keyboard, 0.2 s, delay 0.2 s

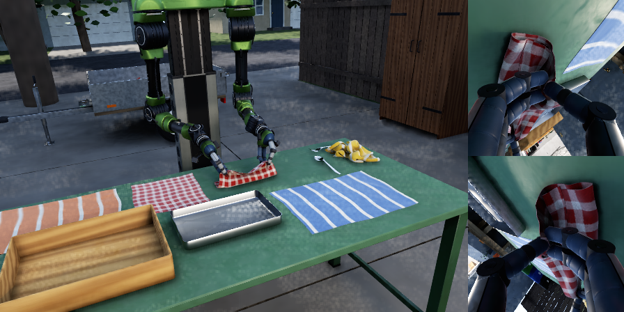R -70 614 1299, 52 67 -53, 3 61 80, 0, tips 0 -5 142, 12 7 144, -12 7 145. L 114 614 1375, 1 67 -74, 58 -61 -54, 0, tips 0 6 142, 12 -6 144, -12 -6 144. Base. Camera 673, -2 39 92, 100 5 0

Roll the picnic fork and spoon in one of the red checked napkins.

R> z16 thumb 0 -4 1 index 0 2 0 middle 0 2 0
